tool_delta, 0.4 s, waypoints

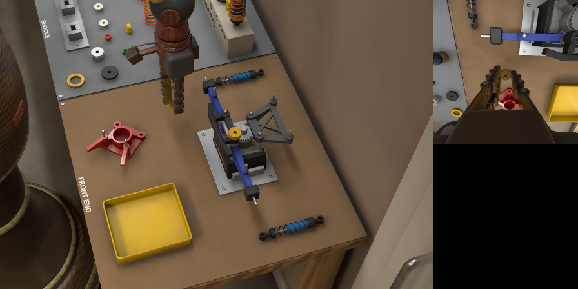R -61 1109 898, 0 100 0, 37 0 -93, 22. Camera 1191, 2 82 58, 100 -2 0

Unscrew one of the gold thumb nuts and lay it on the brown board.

R498495542500500544491
